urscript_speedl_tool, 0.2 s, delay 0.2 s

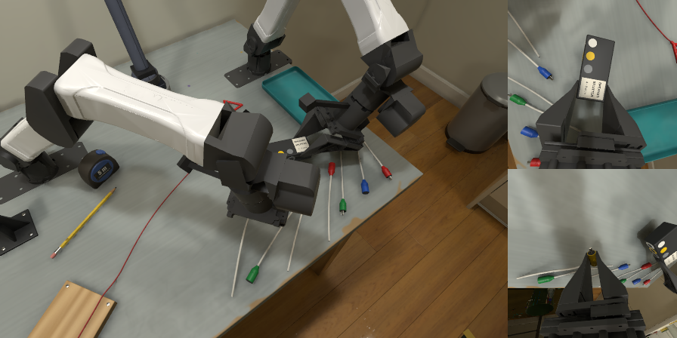R -12 539 275, 19 96 20, 29 -25 92, 13. L 108 534 416, -49 86 -14, -24 2 97, 45. Camera 1390, 1 83 55, 100 -1 0

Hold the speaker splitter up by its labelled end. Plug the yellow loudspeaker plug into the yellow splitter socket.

speedl(in_tool([0.008, -0.083, -0.189, 0.17, -0.44, 0.51]), a=5) # right
rq_move(246) # right
speedl(in_tool([0.179, -0.105, 0.002, 0.17, -0.09, 0.13]), a=5) # left
rq_move(135) # left
